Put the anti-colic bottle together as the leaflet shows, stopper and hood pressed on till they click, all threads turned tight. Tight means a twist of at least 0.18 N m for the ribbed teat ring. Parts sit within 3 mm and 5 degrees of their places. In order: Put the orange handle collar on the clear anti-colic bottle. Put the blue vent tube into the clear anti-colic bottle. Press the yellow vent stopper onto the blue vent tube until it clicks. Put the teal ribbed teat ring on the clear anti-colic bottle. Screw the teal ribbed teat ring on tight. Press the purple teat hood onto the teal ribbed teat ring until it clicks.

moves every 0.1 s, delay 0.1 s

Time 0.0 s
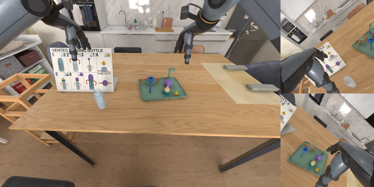C543 R545538363500600501498499600096t517487622i529606624m506607625r482607621e607533290 L438534358500600500502500400096t517513622i529394623m506393625r482393621e383535279 E499543

hold
R500498500 L500498500
R500492500e500492500 L500492500e500492500
R500485500e500484500 L500485500e500484499
R500478499e500480500 L500479499e500481501
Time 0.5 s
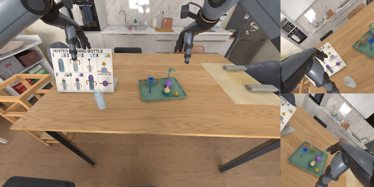C543 R545538363500600501498499600096t517487622i529606624m506607625r482607621e607534290 L438534358500600500502500400096t517513622i529394623m506393625r482393621e383536279 E499543

R500474499e499478501 L500474499e502479502
R500478499e499480501 L500477500e501479501
R500482500e500482500 L500481500e500481500
R500481500e500481500 L500482500e500482500
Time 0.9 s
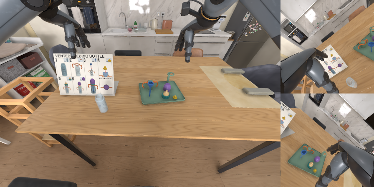C543 R545536362500600501498499600096t517487622i529606624m506607625r482607621e607533291 L438532358500600500502500400096t517513622i529394623m506393625r482393621e384535280 E499543

R500481500e500481500 L500481500e500481500
R500481500e500481500 L500481500e500481500
R500482500e500481500 L500482499e499481499
R500481499e501481500 L500481499e499481499
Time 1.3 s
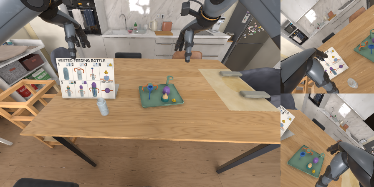C543 R545536363500600501498499600096t517487622i529606623m506607625r482607621e607533291 L438532358500600500502500400096t517513622i529394623m506393625r482393621e384535280 E499543

R500480499e501479500 L500480500e500479500
R500482500e501479499 L500482500e499479499
R500488500e501485499 L500488500e498484498
Re501494499
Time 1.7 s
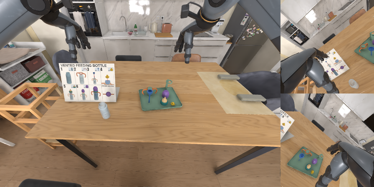C543 R545538363500600501498499600096t517487622i529606623m506607625r482607621e607534291 L438534358500600500502500400096t517513622i529394623m506393625r482393621e383536279 E499543

hold
hold
hold
hold
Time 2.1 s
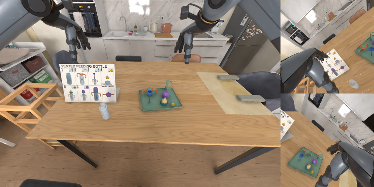C543 R545538362500600501498499600096t517487622i529606623m506607625r482607621e607533290 L438534358500600500502500400096t517513622i529394623m506393625r482393621e383535279 E499543

E497500
E479501
E449503
E420505
E405506
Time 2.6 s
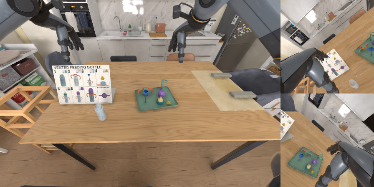C543 R534538366500600501490499599096t517487622i529606623m506607625r482607621e602533299 L428534353500600500510500400096t517513622i529394623m506393625r482393621e380535269 E494543

E411506
E437504
hold
hold
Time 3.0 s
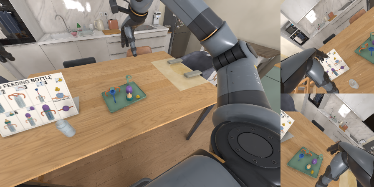C544 R482538370500600501454499589096t517487622i529606623m506607625r482607621e570533333 L388534319500600500546500411096t517513622i529394623m506393625r482393621e374534223 E473545

hold
hold
hold
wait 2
B500500505
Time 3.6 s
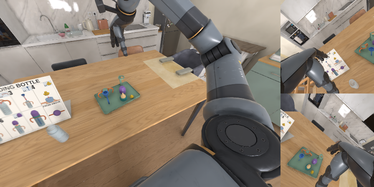C544 R476538369500600501450499586096t517487622i529606624m506607625r482607621e566532336 L384534313500600500550500413096t517513622i529394623m506393625r482393621e375534218 E470545

B500500516
B500500532
L498500498 B500500546
R496499498 B500500557
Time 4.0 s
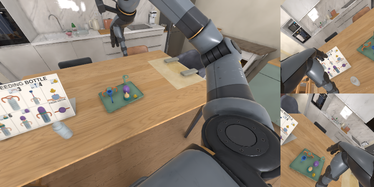C544 R476538369500600501450499586096t517487622i529606623m506607625r482607621e567532334 L384533313500600500550500413096t517513622i529394623m506393625r482393621e374534219 E470545

L497500497 B500500565
L498500498 B500500570
R500500499 B500500572
B500500571
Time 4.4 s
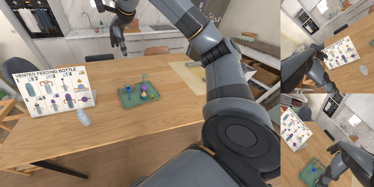C544 R476538369500600501450499586096t517487622i529606624m506607625r482607621e569532334 L384534313500600500550500413096t517513622i529394623m506393625r482393621e375534221 E470545

B500500567
B500500560
B500500550
B500500538
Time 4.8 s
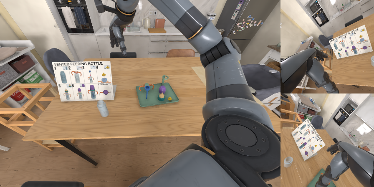C544 R475538369500600501450499586096t517487622i529606623m506607625r482607621e568532335 L384534313501600500550500413096t517513622i529394623m506393625r482393621e375534220 E470545

R503500501 L502499501 B500500524
L503499502 B500500510
R504500501 L504499502
hold
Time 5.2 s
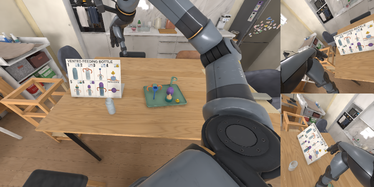C544 R476538369500600501450499586096t517487622i529606623m506607625r482607621e566532336 L384534313501600500550500413096t517513622i529394623m506393625r482393621e375534218 E470545

hold
hold
hold
hold
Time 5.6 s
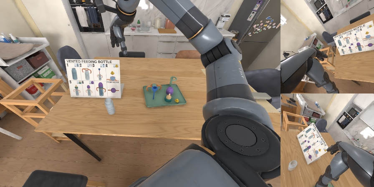C544 R476538369500600501450499586096t517487622i529606624m506607625r482607621e566532336 L384533313500600500550500413096t517513622i529394623m506393625r482393621e375534218 E470545

L500500500
hold
hold
hold
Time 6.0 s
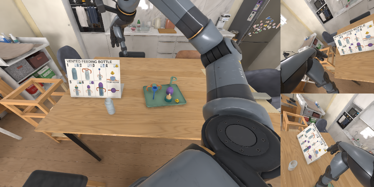C544 R476538369500600501450499586096t517487622i529606624m506607625r482607621e565532336 L384533313500600500550500413096t517513622i529394623m506393625r482393621e375534217 E470545

Rr500499500
Rr502482501
Rr504452490
Rr505439462
Rr503459451
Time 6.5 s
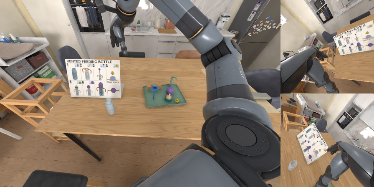C544 R476538369500600501450499586096t517487622i529606623m506607625r484582621e566532336 L384533313500600500550500413096t517513622i529394623m506393625r482393621e375534218 E470545

Rr501484464
Rr500498482
Rr500500492
R499500499499500501500 L501501500t500498501i500502501m500502500r500502500
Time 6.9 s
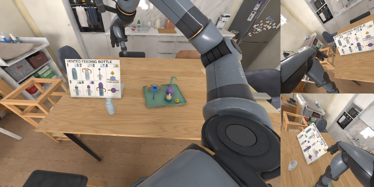C544 R476538369500600501450499586096t517487622i529606623m506607625r487540571e566532336 L384533313500600500550500413096t517513622i529394623m506393625r482393621e375534218 E470545

R490501493495501508500r500500498 L505511504503500495500t500496501i500504501m500505500r500505500
R478503486489502516500 L509524509506500489500i500504501m500505500r500505500
R468503480483504523500 L512535514510500484500t500496501i499506500m500505500r500505500
R463500475478505528500 L515544517512500480500t500494501i500505500m500505500r500505500
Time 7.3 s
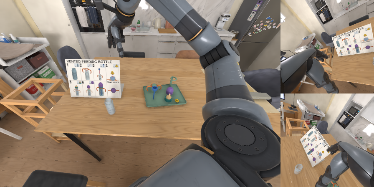C544 R471538365488599492451501587096t517487622i529606623m506607625r487541567e565535337 L387539316508600504550500413095t517509623i529398625m506397625r482398621e374537215 E470545

R465496474475506529500 L517549518513500478500t500494501i500501500m500501500
R469492475472507529500 L518551519513499477500t500486501i500505501m500503500
R475487477470508528500 L519552519513499477500t500499500i500502500m500501500r500501500
R480484481469508526500 L519553519513500478500t500494501i500506501m500504500e506540488
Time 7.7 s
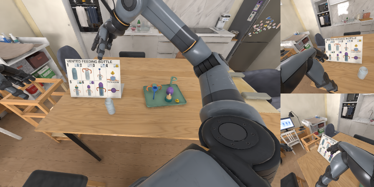C544 R454536353447576462456514589096t517487622i529606623m506607625r487540567e564546338 L395559324539589522550500414082t517500624i528403625m506401625r483402621e375551208 E470545

R484481485467507524500 L517554518513500479500t500506499i500498499m500501500e508540489
R488479489466507523500 L516555517512499480500e512546494
R493477494466507521500 L515557516512499481500e516549497
R497476499465507520500 L515557515511499481500i500499500
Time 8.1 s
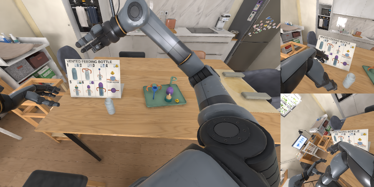C544 R446526345422527444456541580096t517487622i529606623m506607625r487540567e563558337 L404582333564567537550500414081t517501624i528404625m506404625r483403621e378569204 E470545

R501477503464506520500 L516557515511499482500
R504478507464506519500 L516557516511499483500
R507481512464505517500 L516556515510500483500
R509483515464504516500 L515553515509500484500e531541515
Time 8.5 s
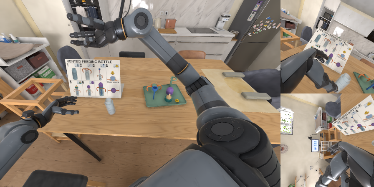C544 R445513347417473452447564555096t517487622i529606623m506607625r487540567e563569334 L411606340579540547551500414084t517503623i528403625m506403625r483403621e387588205 E470545

R511485519464504517500 L516545515508499486500e543548517
R514488522464504517500 L519537514507499489500
R518491525463504516500e502518490 L521524514504499493500
R519495527462503516500e504515491 L522513514502500497500
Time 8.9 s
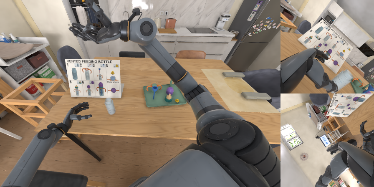C544 R451505356427434484432570520096t517487622i529606623m506607625r487540567e563577331 L419625347585516551551500414084t517503623i528403625m506403625r483403621e403606213 E470545

R520499529463503517500e507512491 L520505512
R521503531463503517500 L516502510500500500500
R523507532463502517500 L509500506
R524511532463502517500
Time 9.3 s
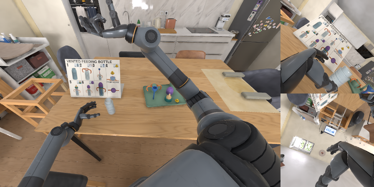C544 R460504371446422530416553487096t517487622i529606623m506607625r487540567e566582327 L428628352585512551551500414084t517503623i528403625m506403625r483403621e408609218 E470545

R525516532463503518500
R526521531464503519500
R527525530464503519500
R527528529464503519500
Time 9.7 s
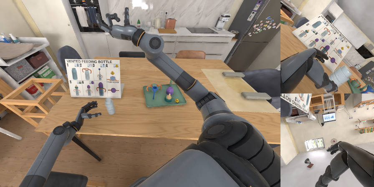C544 R472511387467439572406515469096t517487622i529606623m506607625r487540567e576580323 L429628353585512551551500414084t517503623i528403625m506403625r483403621e408609219 E470545

R528533527465504520500
R528537525465505520500
R528540522465506521500
R528542519466507521500
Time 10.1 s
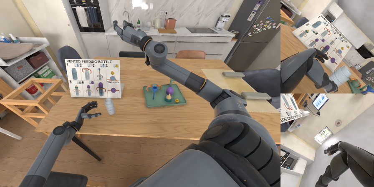C544 R485527400484480597407471478096t517487622i529606623m506607625r487540567e587573319 L429628353585512551551500414084t517503623i528403625m506403625r483403621e408609219 E470545

R528545515467508521500
R528547512467508522500
R528549508467510522500e510506487
R528550504468512522500e509505487
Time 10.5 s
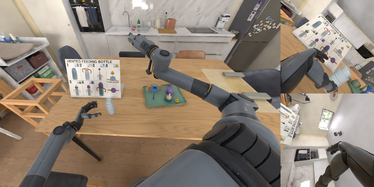C544 R497548408493528596422439512096t517487622i529606623m506607625r487540567e593574314 L429628353585512551551500414084t517503623i528403625m506403625r483403621e408609219 E470545

R528550501468513521500e508506487
R527549499468514519500t500502501i500499501m500498500e506506489
R526545501469516515500t500507502i499493501m500493500e504499496
R525540506470516510500t500511502i499488501m500488500
